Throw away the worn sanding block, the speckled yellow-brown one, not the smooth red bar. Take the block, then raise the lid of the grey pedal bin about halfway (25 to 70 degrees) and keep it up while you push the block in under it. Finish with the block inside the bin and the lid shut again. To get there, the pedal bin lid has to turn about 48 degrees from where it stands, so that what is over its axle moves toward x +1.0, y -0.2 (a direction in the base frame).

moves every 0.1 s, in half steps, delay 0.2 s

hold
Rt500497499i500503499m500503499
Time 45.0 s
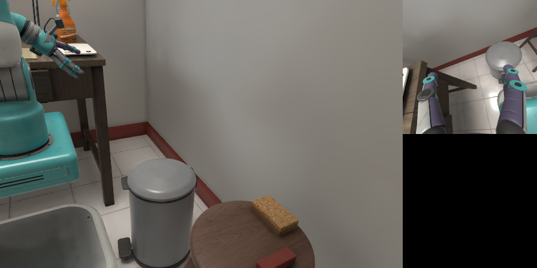C526 R409549462564560548534534412106t500437622i510562623m490562623e397470393

Rt500489494i500512494m500512494
Rt500479486i500522486m500522486
Rt500475480i500526480m500526480
Rt500479482i500522482m500522482
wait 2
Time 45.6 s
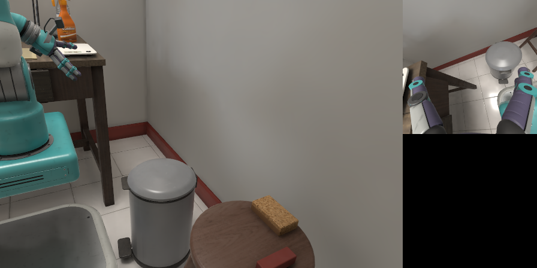C526 R409549462564560548534534412106t500415608i510584610m490584610e397470393

hold
Ri500500501m500500501
R506502498499504503500
R513506495498510505500
R523512489495518509500i500501499m500501499
R533516485492524512500t500501501i500501499m500501499
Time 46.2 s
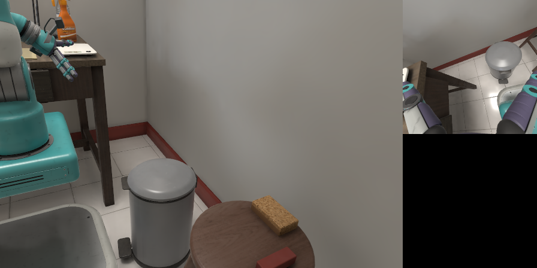C526 R409549462564561547533534412106t500407599i510592603m490592603e397470393

R540518482491532514500
R542520481493534516500t500501502
R541520479493536516500t500502502i500498502m500498502
R541520479493536516500
R542520481494536517500t500502502i500498502m500498502
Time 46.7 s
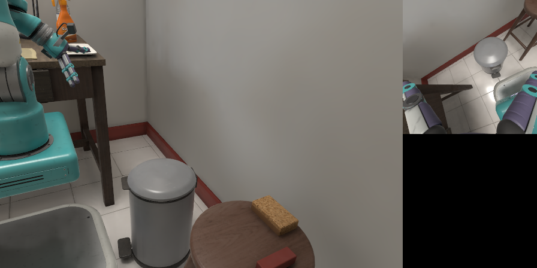C526 R418553457566570528508531405106t500408600i510592602m490592602e397470395

R540520482496536517500t500505506i500495505m500495505
R538518483498536516500t500501500i500499500m500499500
R538518483500536515500t500499499
R540518482502536516500t500501500i500499500m500499500
R540520482502536516500t500499499i500501499m500501499
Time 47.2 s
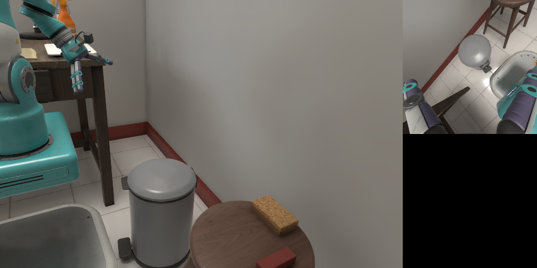C526 R428559452559580504473525407106t500412605i510588607m490588607e397470400

R539518484502536516500t500501501i500503498m500503498
R539518484504536516500t500501500i500502498m500502498
R542518486506534515500t500502501
R543518485506536515500t500502501i500499501m500499501
R543518485508536514500t500501501
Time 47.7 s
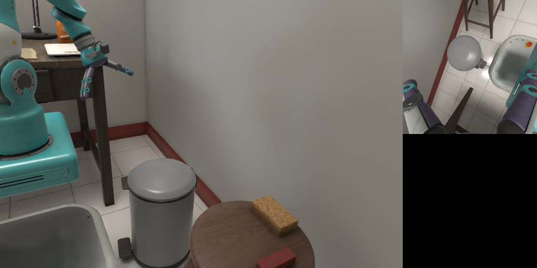C526 R438564447545589489441520422106t500412604i510587607m490587607e401471405

R543518483510536513500i500499501m500499501
R545518482509534512500t500501502i500499501m500499501
R547518483509536512500t500502502i500498501m500498501
R550518484511536511500t500504503i500498501m500498501
R551518482513536510500t500501501i500498501m500498501
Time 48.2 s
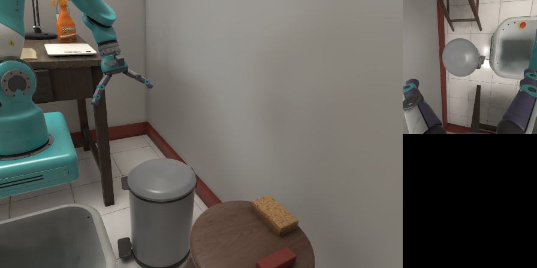C526 R449569443528595483417515446106t500414606i510586608m490586608e408472410

R553518481514536507500t500503502i500496503m500496503
R556518480516536507500t500506505i500493505m500493505
R558518479516536507500t500501501i500499501m500499501
R561520476515534505500t500504503i500497502m500497502
R563520475516536502500t500499499i500502498m500502498
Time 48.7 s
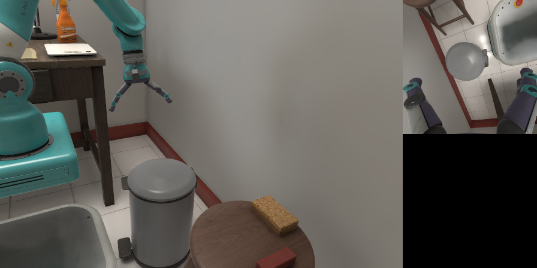C526 R463574439514598488403511478106t500418609i510581611m490581611e418475412

R566520471518536501500i500502498m500502498
R569520468518536501500t500499499i500501499m500501499
R572522465517534500500
R575522461516534498500t500504503i500497502m500497502
R576522459517534495500t500502502
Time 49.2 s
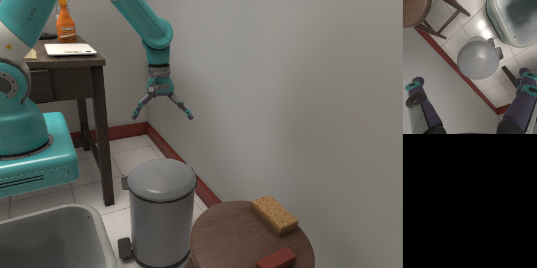C526 R480579432508600499401508512106t500419610i510581611m490581611e431480410

R578522454517536493500t500506504i500495503m500495503
R581524448517536493500t500501502i500498502m500498502
R584526441516536491500t500504503i500496503m500496503
R584526436515534490500t500500501i500499501m500499501
R583526432515534490500
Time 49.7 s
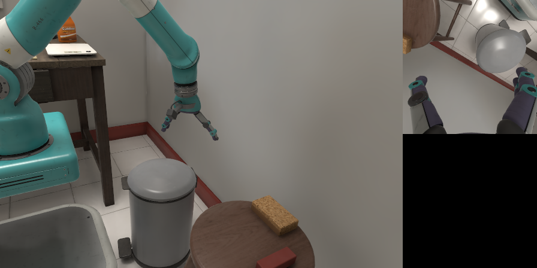C526 R500585421512599512410506543106t500423613i510577614m490577614e444487403

R580528429513534488500t500501500i500499501m500499501
R578530426512532487500t500501500
R577530424512532487500
R575532423512530487500i500499501m500499501
R573536424509528486500i500498501m500498501
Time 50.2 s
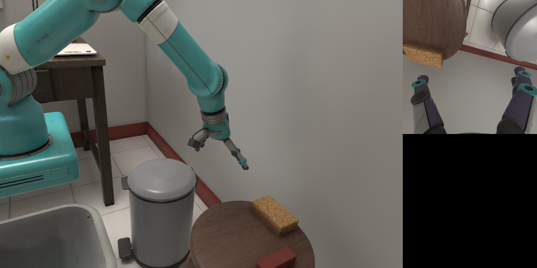C526 R522592404525595519428505569106t500424615i510576615m490576615e456498393

R568538428507526486500t500501501
R563540436506522489500
R551534454504514490500
R536526473503508492500
R520514490
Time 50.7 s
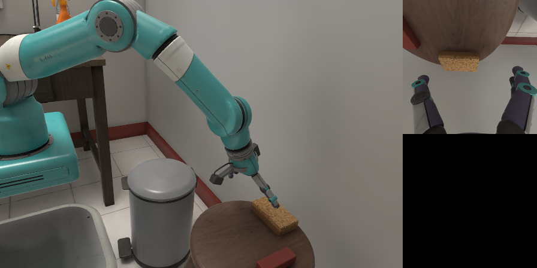C526 R540602384539590519447505585106t500425615i510573617m490573617e464514382

R507506497499502498500
R501500502
hold
R501500502t500501501
R509512505t500505503i500497502m500497502
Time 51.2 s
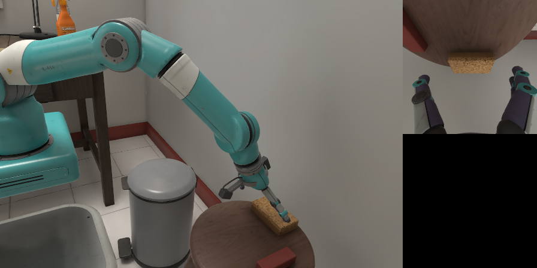C526 R545605381543588519451506587106t500425616i510573617m490573617e467520380

R517524510t500504502
R524536516t500507504i500495503m500495503
R529544519t500514506i500489505m500489505
R529542519t500500501i500498501m500498501
R526536516t500509503i500492503m500492503
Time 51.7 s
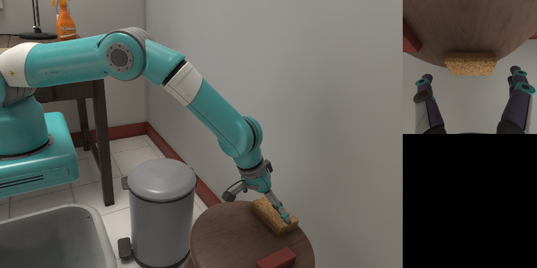C526 R548610383543588519451506587106t500430618i510570618m490570618e468525381

R518526512t500498499i500499501m500499501
R514520509t500502501i500491502m500491502
R509512505t500496498i500492501m500492501
R505506502t500497499i500496501
Rt500507503i500495502m500495502
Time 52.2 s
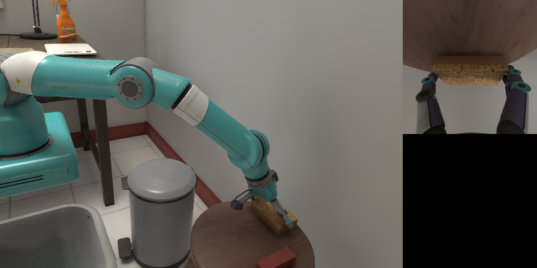C526 R554618387543588519451505587106t500436622i510563622m490563622e471539383

R502502499t500525507i500485504m500486504
Rt500541507i500471504m500474504
Rt500544505i500466503m500468503
Rt500545504i500464502m500466502
R498496501e501494497
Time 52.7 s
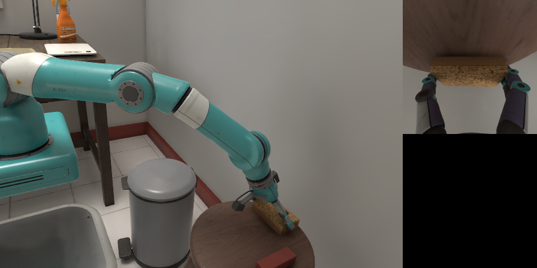C526 R555619387544588519451506587106t500437622i510558623m490557623e471541384

R498484501i500464502e501482497
R500466500e502468499
R500452500e502454499
R500442500e500444500
R500444500e500446500
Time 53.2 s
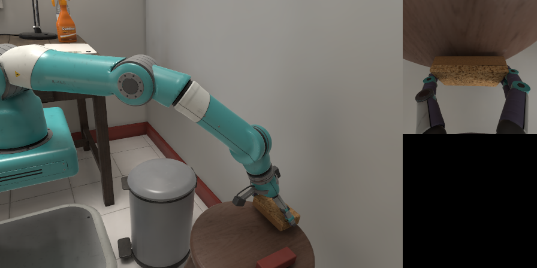C526 R555614387543588519451506587105t500438622i510558623m490557623e471537384

R500448500e500450500
R500454500e502456499
R500458500e500458500
R500458500e500458500
R500458500e500458500
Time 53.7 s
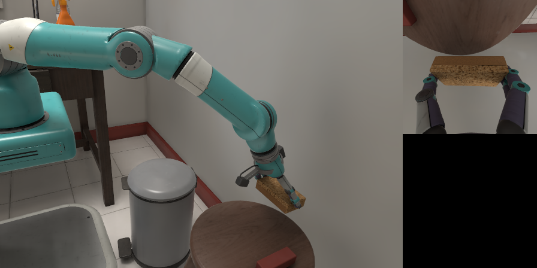C526 R555600387543588519451506587105t500438622i510558623m490557623e471523384

R500460500e502462499
R500460500e500460500
R500462500e500462500
R500470500e500468500
R500484500e500482500
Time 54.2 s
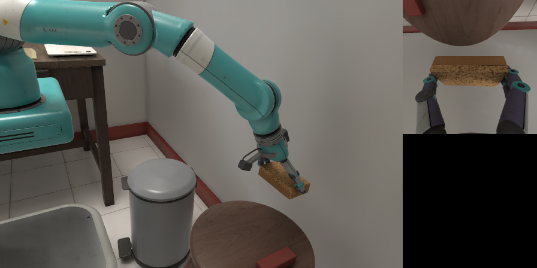C526 R555589387543588519451506587105t500438622i510558623m490557623e471513384

hold
hold
hold
hold
R491500504499500503500
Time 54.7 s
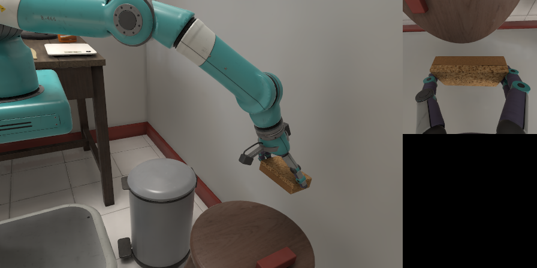C526 R555587387543588519451506587105t500438622i510558623m490557623e471509384

R480504510498500505500
R460510518495502509500
R438516527494504511500
R417522535492504512500
R406526540490506513500
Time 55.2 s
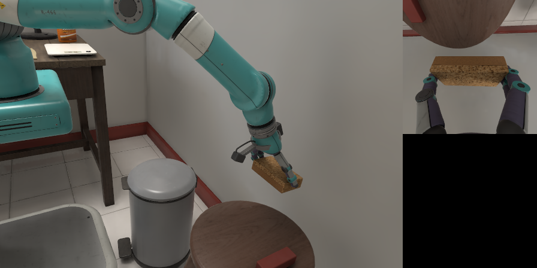C526 R549588389540590516451506587105t500438622i510558623m490557623e471504385

R401528544490506513500
R399528545491504510500
R397530543493504509500
R396530542493506509500
R398528541495506509500
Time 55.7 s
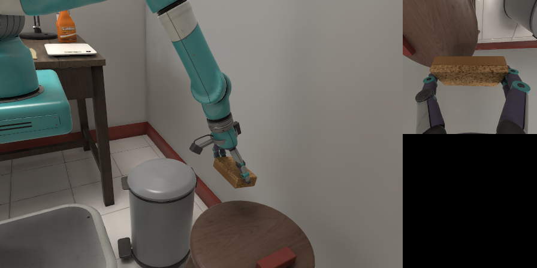C526 R524595399532594507455509589105t500438622i510558623m490557623e468489394

R400528540494504507500
R398530541496504506500
R398530541496504506500
R400530542497504508500
R400528542497504508500
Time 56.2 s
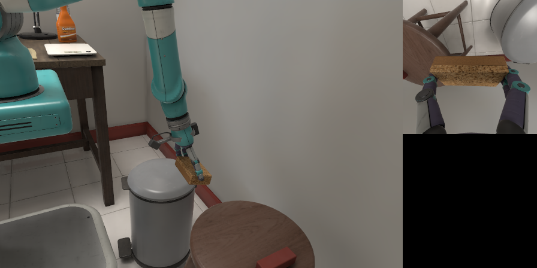C526 R497603410527596501458511590105t500438622i510558623m490557623e466485405

R400528542499504507500
R400528542498502505500
R400530542498502505500
R400528542499504507500
R400528542499504507500
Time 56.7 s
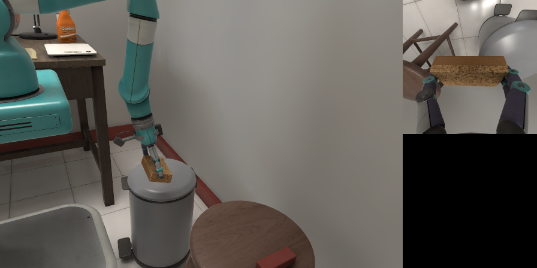C526 R471610421522597497461512591105t500438622i510558623m490557623e462489422

R400530542497504508500
R400532542496504506500
R402534541498504505500
R410548538501502502500
R422564536502502499500
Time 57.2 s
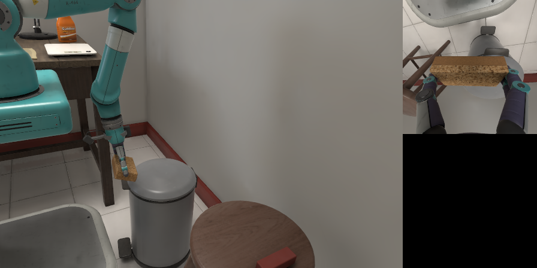C526 R445618431517598493464513592105t500438622i510558623m490557623e449498445

R440584528507504495500
R459596521510504494500
R479598513512502493500
R494592507512500493500
R501570502509500494500
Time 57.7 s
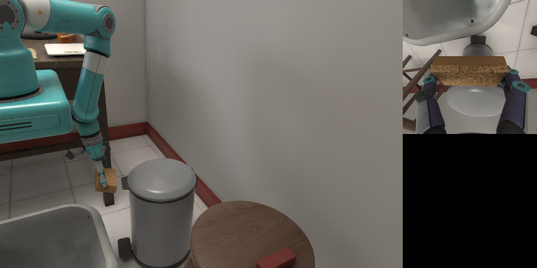C526 R429639439521598497467510594105t500438622i510558623m490557623e427519461

R502544499507500495500
R503520501
hold
R500500500
hold
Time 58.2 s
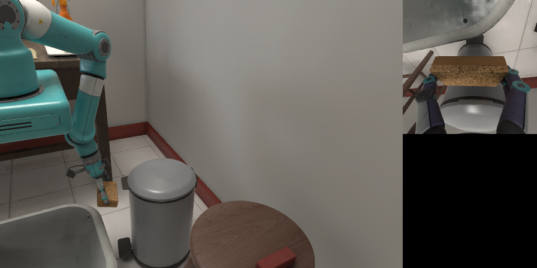C526 R429652439525597503467506594105t500438622i510558623m490557623e423535459

R503498501
R517496506
R530490512498500501500
R531480513
R524470512497502499500t500543504i500463502
R516462507
